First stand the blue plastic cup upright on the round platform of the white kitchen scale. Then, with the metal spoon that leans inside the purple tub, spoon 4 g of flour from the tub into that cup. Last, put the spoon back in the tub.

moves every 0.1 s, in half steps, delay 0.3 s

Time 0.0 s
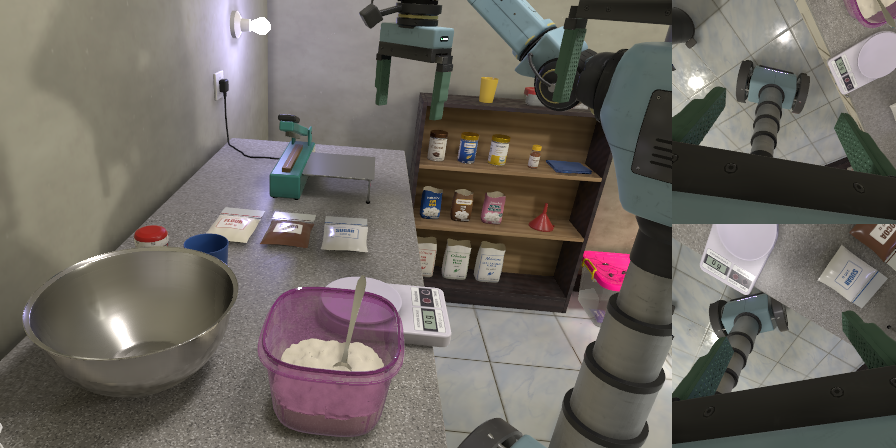C524 R528540455500600500435500576110e555479524 L571521376500600501434499575110e641480351

hold
R499500501
R491498503497502500500
R481498506493504501500
R468496513489506502500e506512524
R454496518483506502500e509516533
R444496525479508504500e507528540
R434500532476510506500e507538546
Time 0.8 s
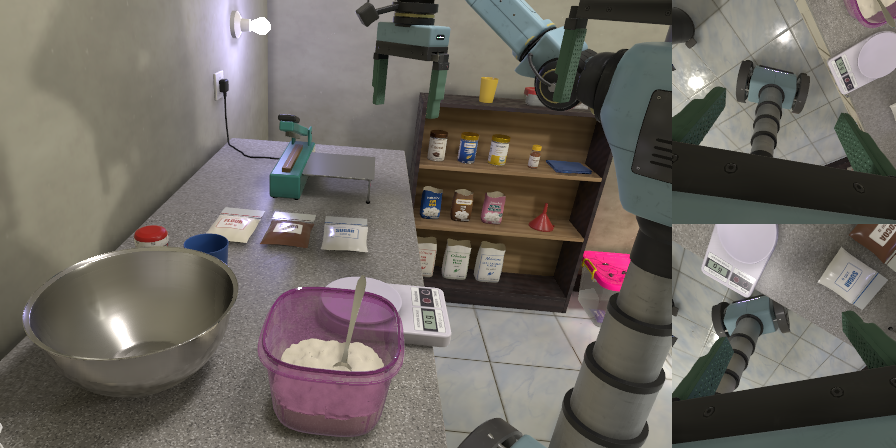C524 R526540456499600497436502577110e555481527 L571521376500600501434499575110e641480351

R425504537474510508500e506546547
R421510541473510509500e503554547
R416522545473510509500e501562545
R414534545471510510500e499570540
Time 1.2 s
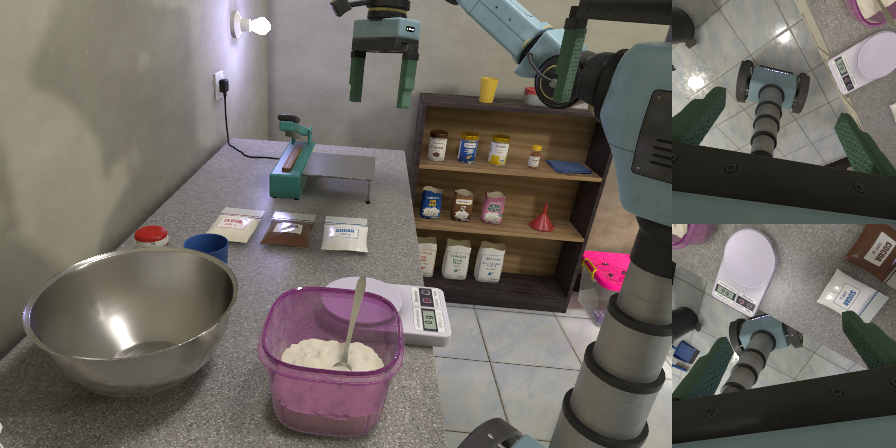C524 R510539463494597477442515580110e556489537 L571521376500600501434499575110e641480351

R414546543471508510500e495578532
R417558534474506510500e491580522
R421568524480504511500e481584509
R426578509483500514500e477584499
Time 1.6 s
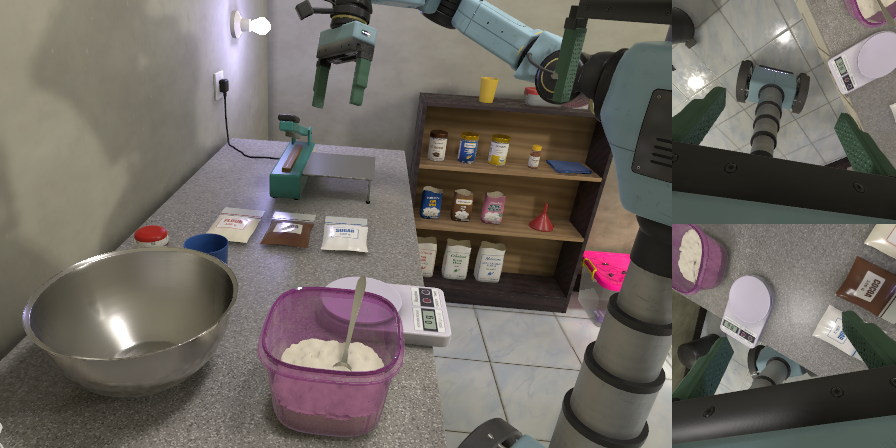C524 R494545472486591460446527580110e556505546 L571521377500600501434499575110e641480351

R432584492485496514500e472578488
R437586477490494515500
R445582461494492517500e466566466
R452578449499488517500e466556458
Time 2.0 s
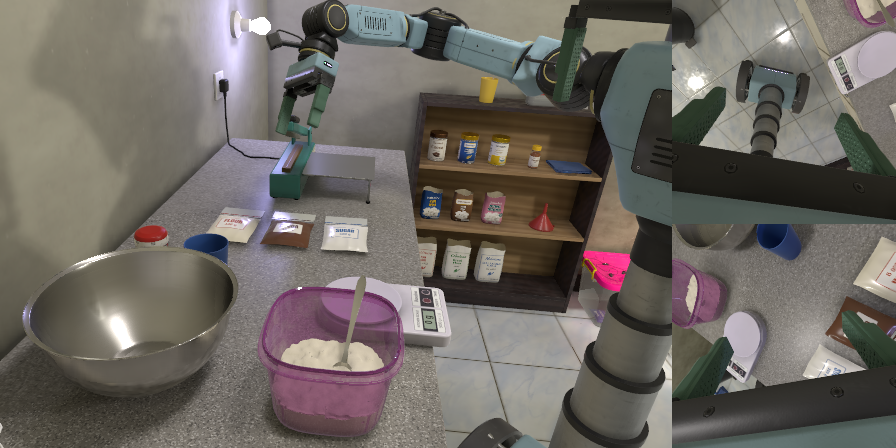C524 R476564476478581445443535574110e551523546 L571521377500600501434499575110e641480351

R457566439501486518500e465544451
R461554432502484520500e462532445
R467544432506484521500e469526447
R470532435508484523500e469516447
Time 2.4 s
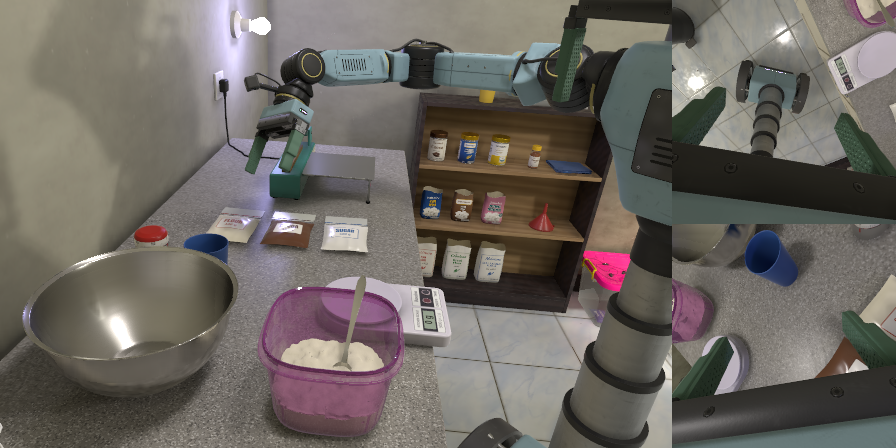C524 R464581466473576441432528568110e543536536 L571521377500600501434499575110e641480351

R474524440508484520500e475508450
R476512445506486519500e476500454
R482508454508488517500e484500463
R486504464508490514500e488500470
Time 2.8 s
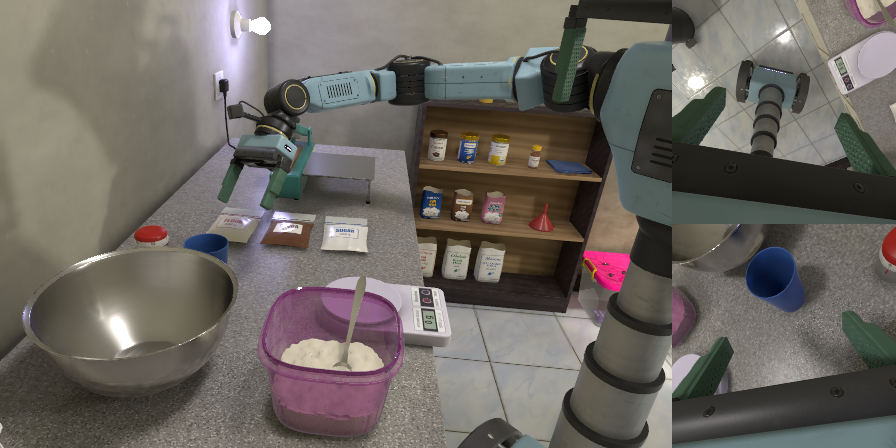C524 R458589453469575441421515560110e536540524 L571521376500600501434499575110e641480351

R490502474504494510500e491498478
R493500484503496506500
hold
hold
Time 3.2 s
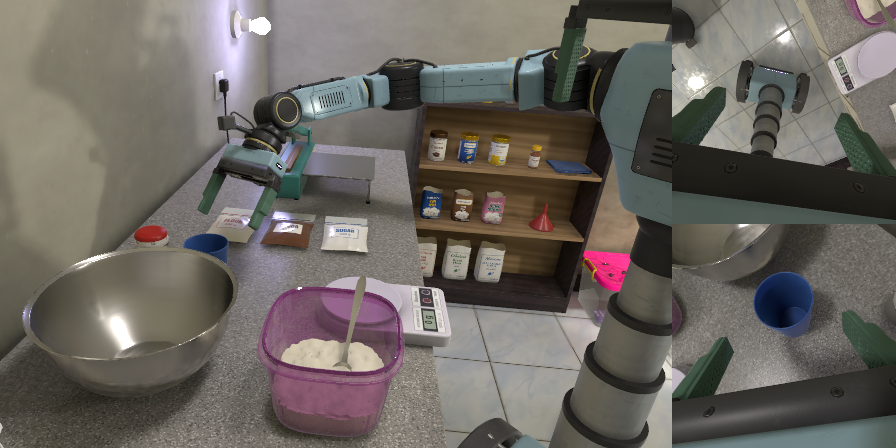C524 R454590443466575443415502553110e533540517 L571521376500600501434499575110e641480351

hold
hold
R495510494500500500496
R489526486
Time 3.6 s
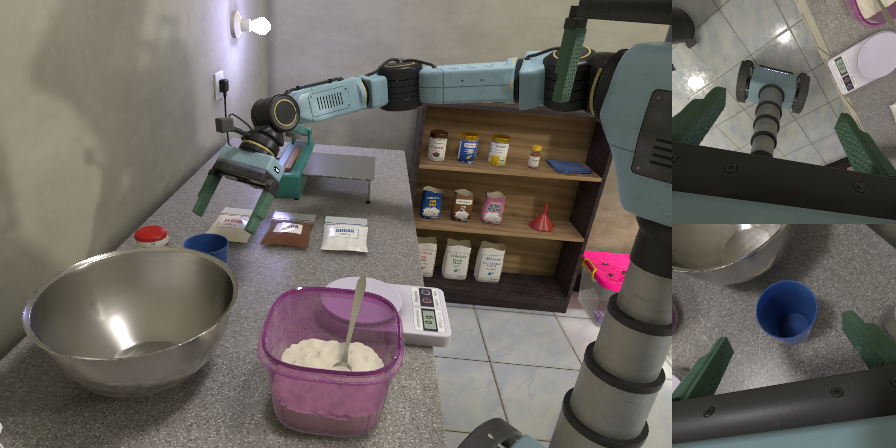C524 R453590442466575443415500552110e533540516 L571521377500600501434499575110e641480351

R482546475499500501496
R476560468
R474560467500502500496
R478552468
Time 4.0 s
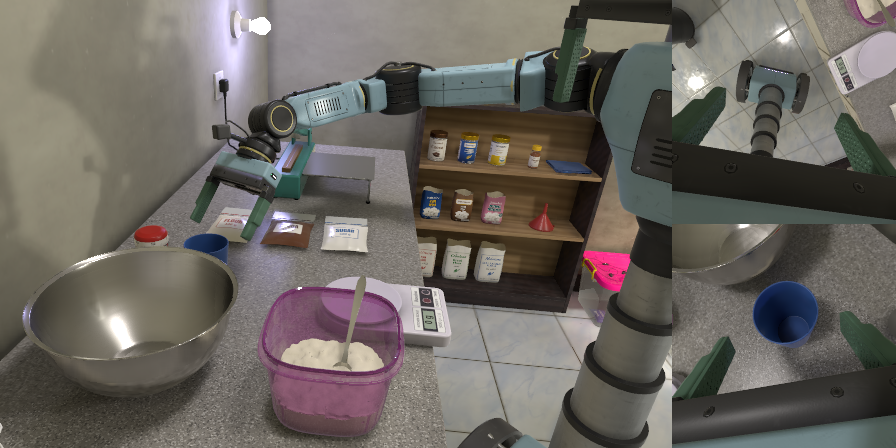C524 R450597438465574442414500552102e532543511 L571521377500600501434499575110e641480351

R484536474501502501496
R489524483
R493512493
hold
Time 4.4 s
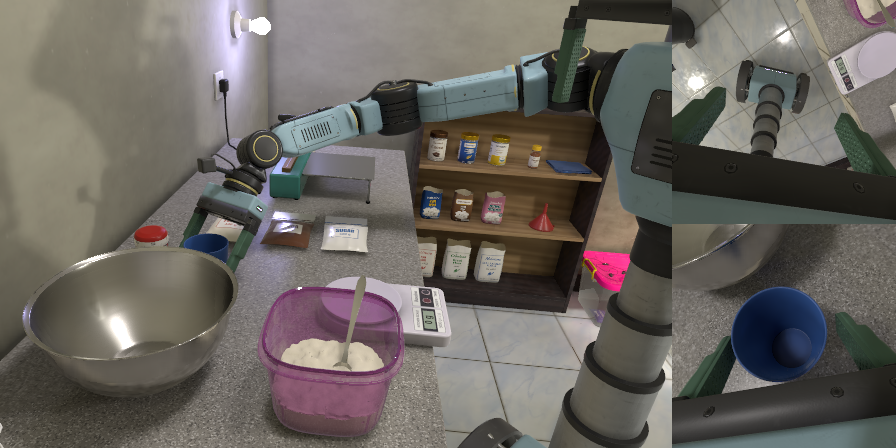C524 R446607432465574443415500552094e530550498 L571521376500600501434499575110e641480351

hold
R500500500500500500496
hold
R500500500500500500496
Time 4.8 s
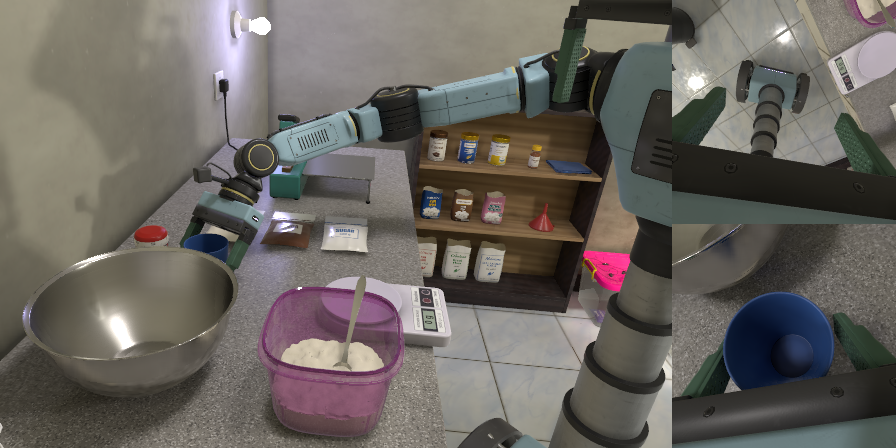C524 R446608431465574443415500553094e530550495 L571521376500600501434499575110e641480351

hold
R500500500500500500496
hold
R500500500500500500496
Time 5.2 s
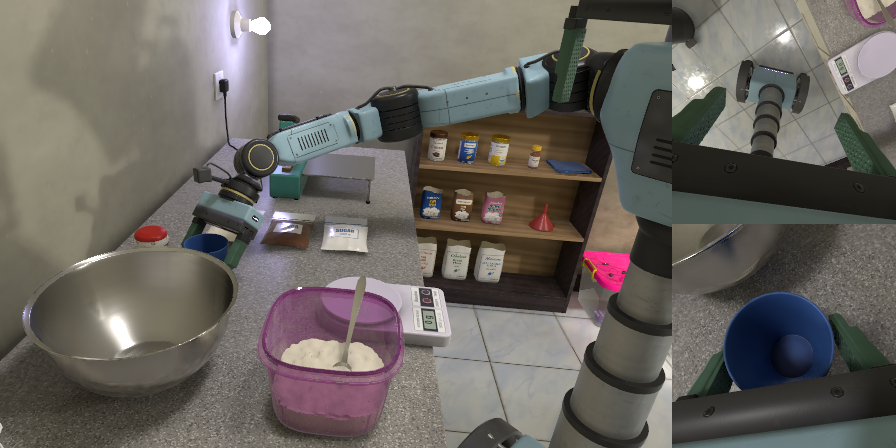C524 R446608431465574443415500553086e530550495 L571521376500600501434499575110e641480351

hold
R500500500500500500496
hold
R500500500500500500496
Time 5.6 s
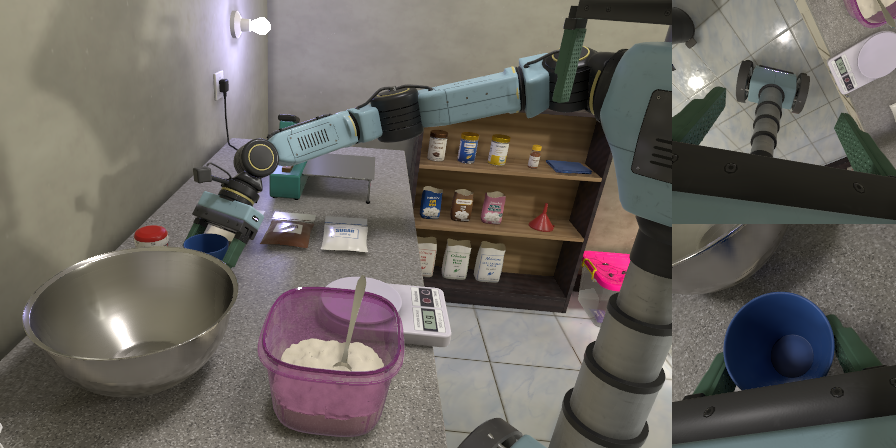C524 R446608431465574443415500553078e530550495 L571521376500600501434499575110e641480351

hold
R500500500500500500496
hold
R500500500500500500496
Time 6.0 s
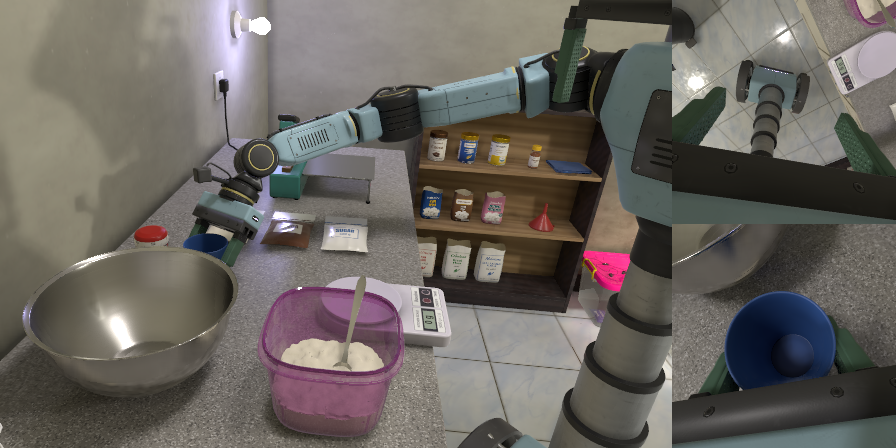C524 R446608431465574443415500553070e530550495 L571521377500600501434499575110e641480351

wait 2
R500486500500500500505
R500468500
R506442500
R517426498e496458542
R547434494e502458564
R581456490499498499500e510464578
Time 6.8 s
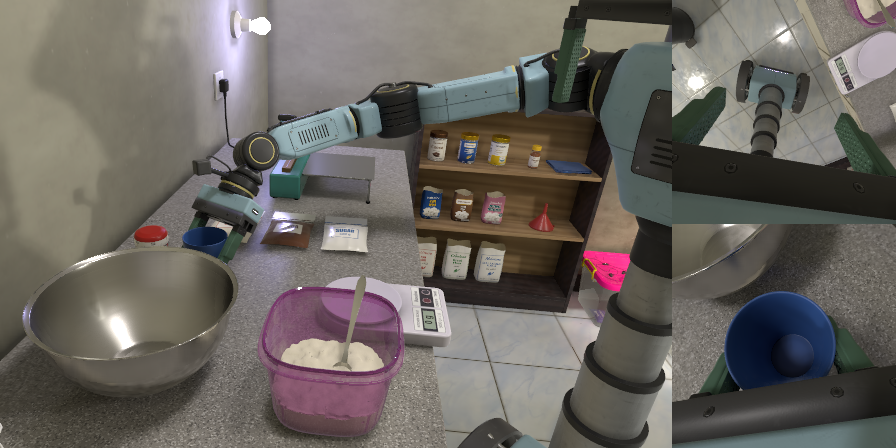C524 R446601431464574443415499553070e530547498 L571521376500600501434499575110e641480351

R601478485e516478573
R607492485e518488560
R608498484e517486550
R608500484
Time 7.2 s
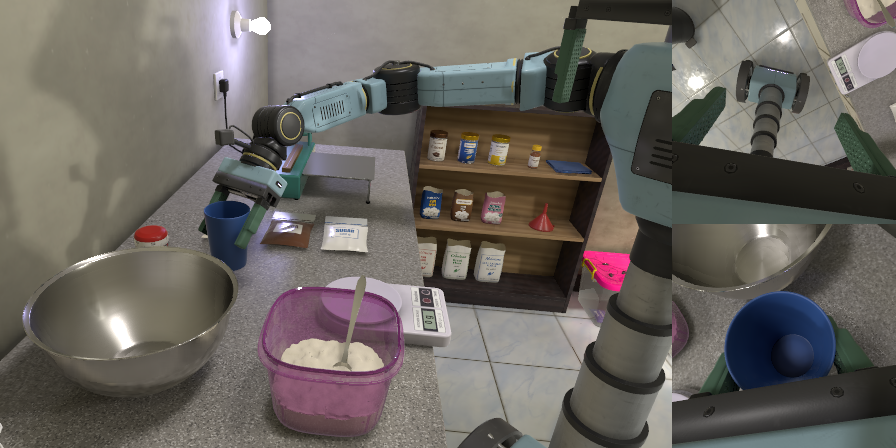C524 R464591428464574443415500553070e532539514 L571521377500600501434499575110e641480351

R607498482
R608500484
R608500484
R604500485
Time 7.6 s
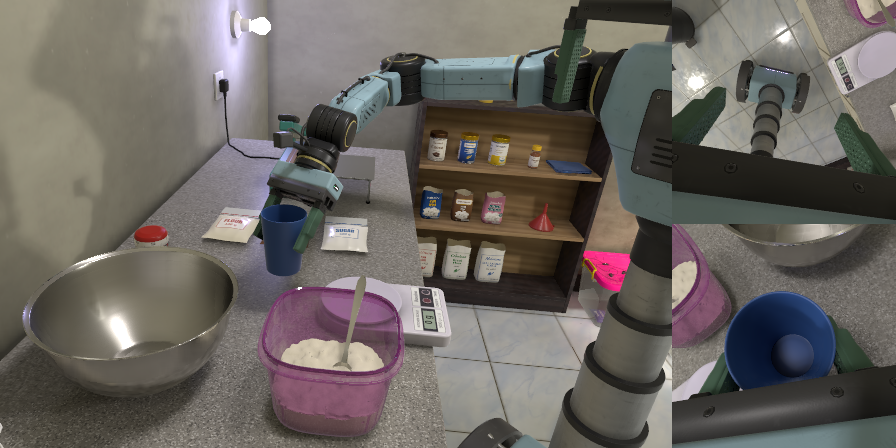C524 R484590425464574443415500552070e535537523 L571521376500600501434499575110e641480351

R590508487
R570518489
R540528493500498497500
R513528496
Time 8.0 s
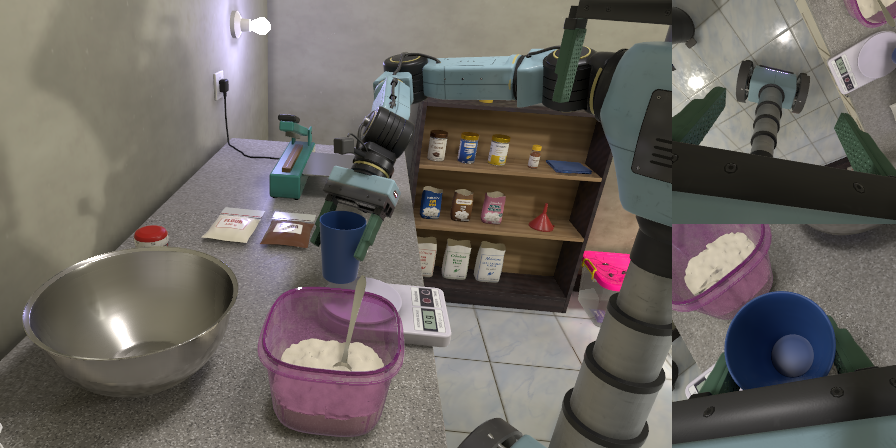C524 R507591422464574443415500553070e537538526 L571521377500600501434499575110e641480351

R500518500
hold
hold
hold
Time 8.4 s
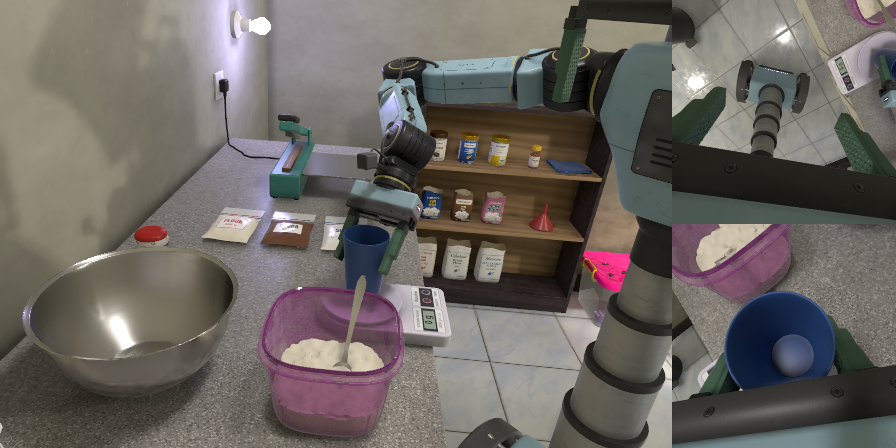C524 R512596421466574442414501552070e537540525 L571521377500600501434499575110e641480351

R499506499
R499514499
R500516497
R501514499
R500508500501500501500
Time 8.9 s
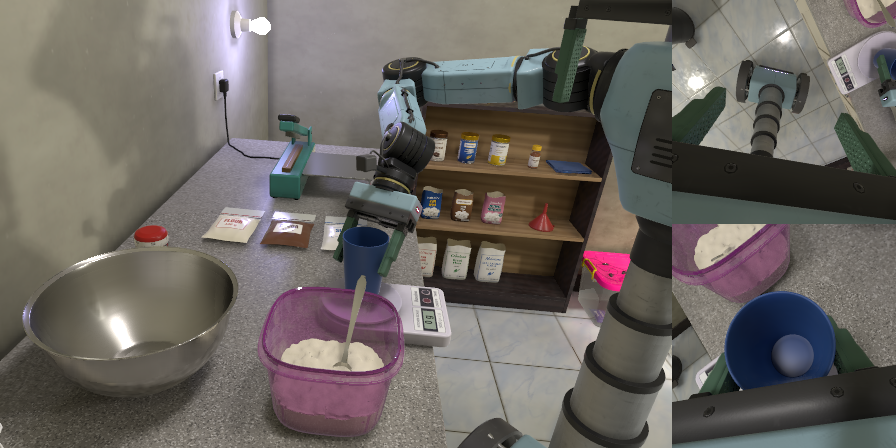C524 R511598421466574443414500552070e537541525 L571521376500600501434499575110e641480351

R500504500501500501526
hold
hold
hold
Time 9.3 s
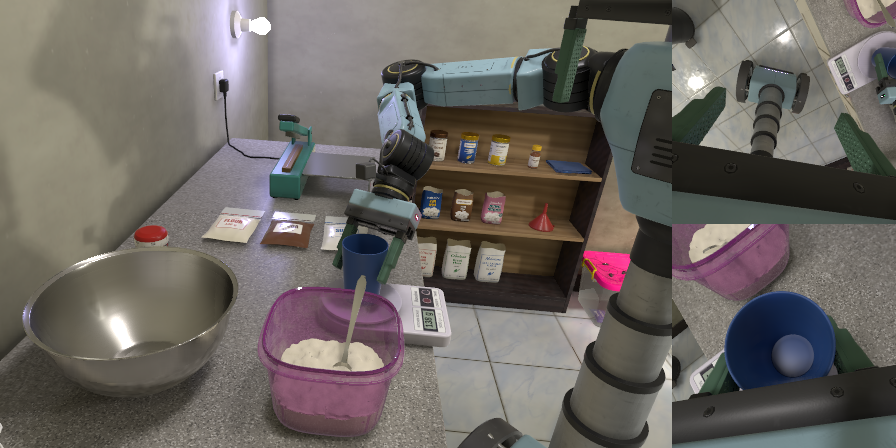C524 R511599420465574443414500552071e537542524 L571521377500600501434499575110e641480351

hold
hold
R501488501
R503474506
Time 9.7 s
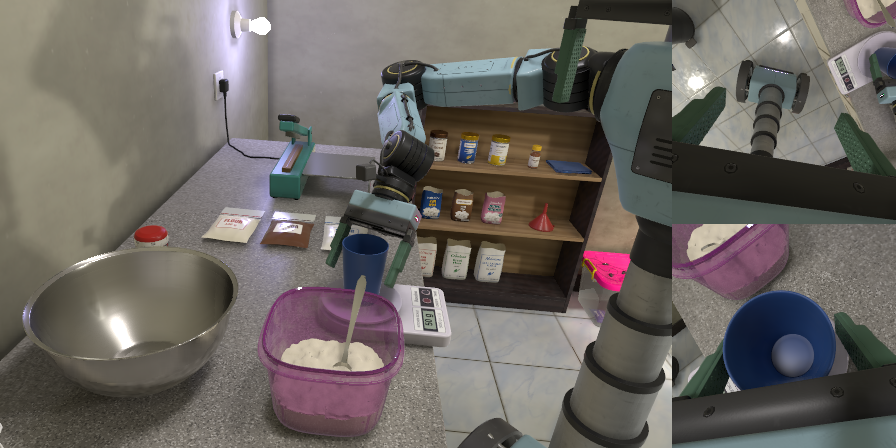C524 R512600420465574443414500552096e537542524 L571521376500600501434499575110e641480351

R505452509
R505434509500500500460
R504434493506496497460
R501444472514492495460e479482463
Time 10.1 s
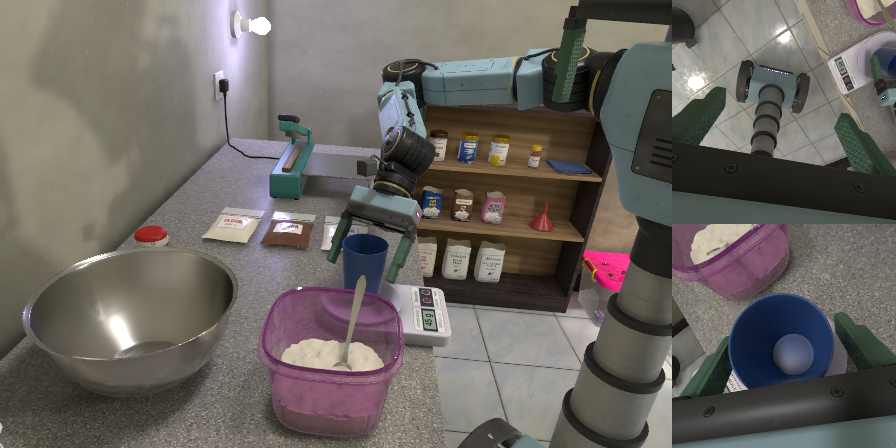C524 R512596421465574443414500552096e537540526 L571521376500600501434499575110e641480351

R496470446522488491460e466488428
R491494429524484488463
R493504422526482490500
R493502422526482490500
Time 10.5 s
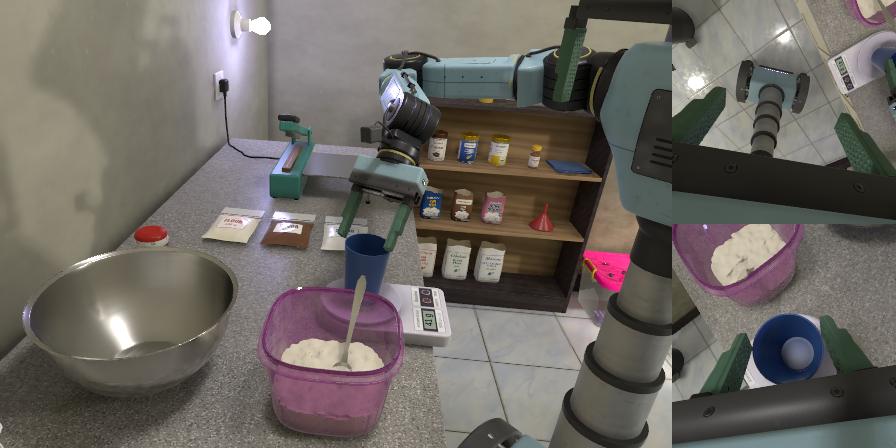C524 R512582418470579447412499548055e533536518 L571521377500600501434499575110e641480351

R492502430524484491500
R492502439522488491500
R494502456516492493500
R498500474509494497500
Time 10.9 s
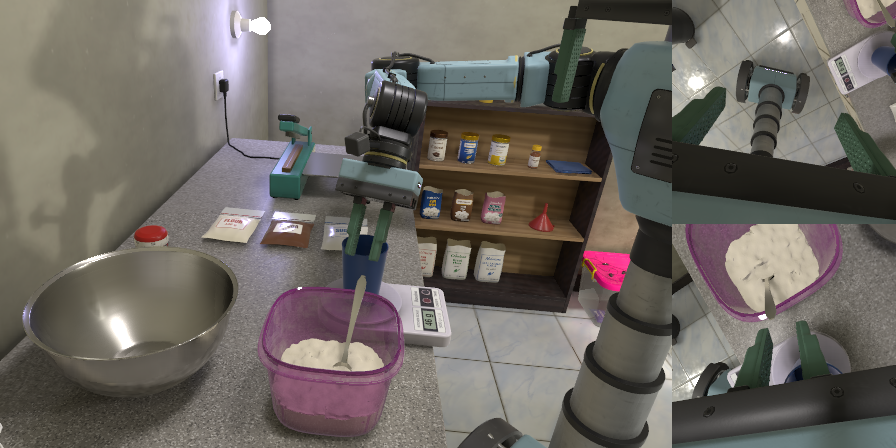C524 R511583401484590460407499536025e527535494 L571521377500600501434499575110e641480351

R499500490
R499500499500500500500
hold
hold
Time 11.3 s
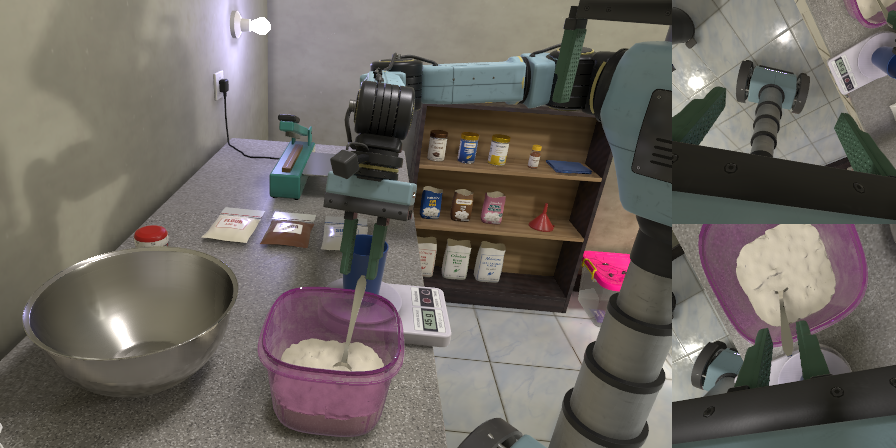C524 R510583392490595469404500530025e527535483 L571521376500600501434499575110e641480351

R499514496
R499528493501500499500
R498546489503498500500
R496558484503498500500
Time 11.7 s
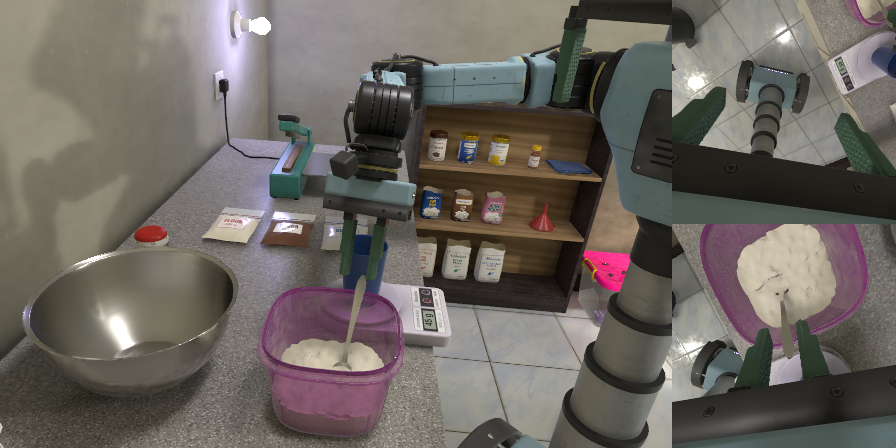C524 R509584392490595469405500530025e527535482 L571521376500600501434499575110e641480351

R498558486e504516477
R498544489e503512486
R499534493500500500500
R499528496
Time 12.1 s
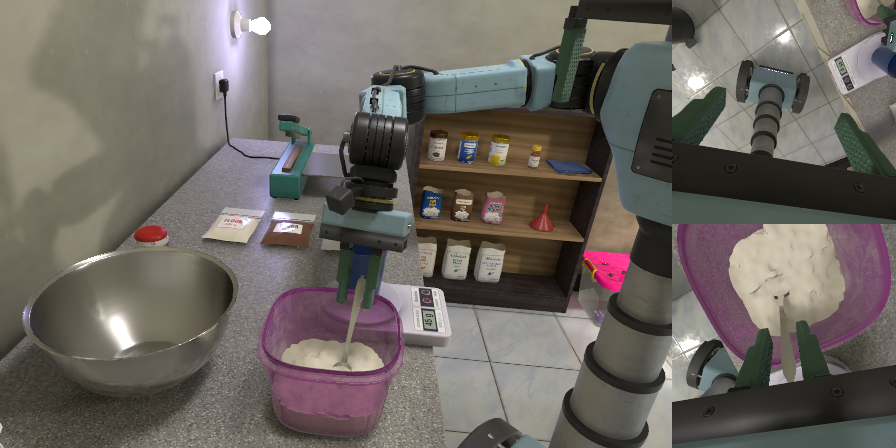C524 R509596389491595471404500529025e528539478 L571521376500600501434499575110e641480351

R499514499
R500504500
hold
R500500500500500500475
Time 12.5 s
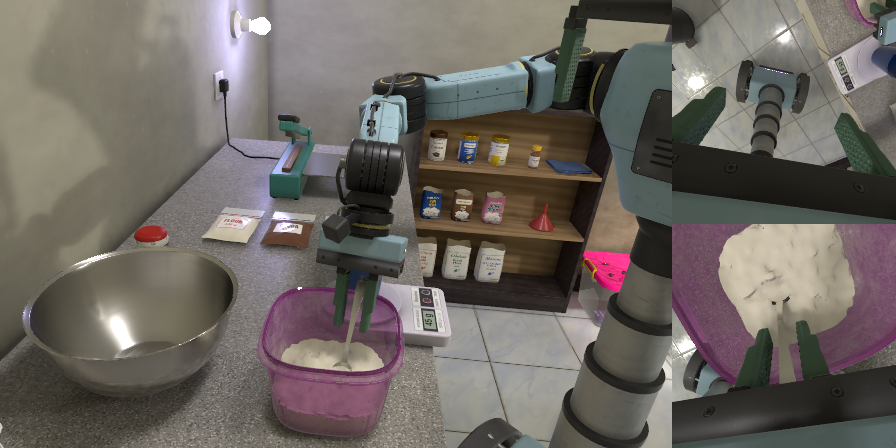C524 R508601388491595471404500529025e529542477 L571521376500600501434499575110e641480351

hold
hold
hold
hold
hold
